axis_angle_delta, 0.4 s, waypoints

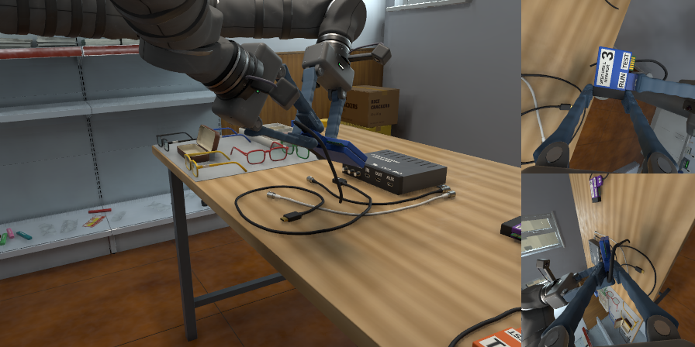R 576 311 204, 64 52 -57, -44 -36 -82, 8. L 596 373 177, -27 -55 -79, -64 -51 58, 58. Camera 486 -294 334, 3 95 -30, 100 -4 -3

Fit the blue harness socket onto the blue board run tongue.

right position: -1.6 -1.4 1.5; rotation: -0.26 0.51 0.82 0.2; gripper: 5.0
left position: 0.0 0.0 0.1; rotation: 0.04 0.19 0.98 0.2; gripper: 4.5
